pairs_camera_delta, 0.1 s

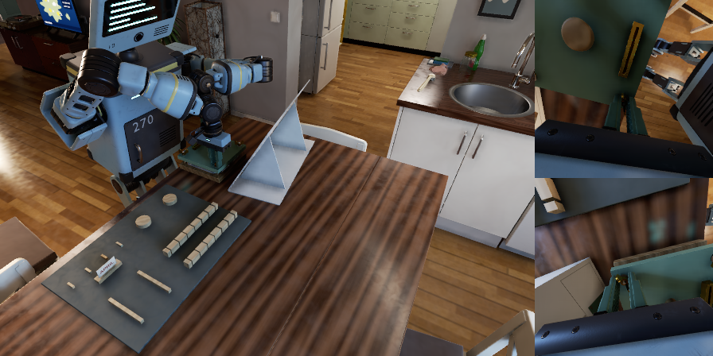R -177 -54 1190, 0 78 63, -86 -32 40, 16. L -233 -180 1344, 0 78 63, -90 -28 34, 10. Base. Camera 780, 0 -78 -63

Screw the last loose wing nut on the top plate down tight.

R: position x=+0 y=+0 z=+0 rotation rx=+0.0 ry=+0.1 rz=+0.0 grip=+8 | L: position x=+0 y=-1 z=+1 rotation rx=+0.0 ry=-0.4 rz=-0.3 grip=+15 | base forward=+0 left=+0 turn_left=+0.0
